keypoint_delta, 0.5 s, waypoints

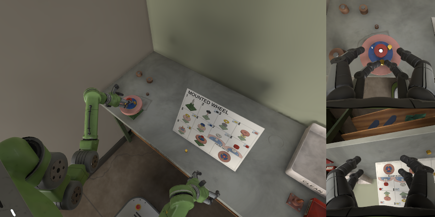R 121 896 174, 46 83 32, -62 5 78, 90, tips 19 -53 146, 18 53 146, -18 53 147, -18 -53 147. L -307 865 668, 40 79 47, 76 1 -65, 73, tips 18 44 146, 18 -45 147, -18 -6 146, -18 17 150. Base. Camera 1017, -7 82 57, 100 8 0

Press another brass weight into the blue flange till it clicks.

Rt500500500i500501500m500500500r500501500 L497514502497501503504501497t500500500i500500500m500514493r500485495 B500500500
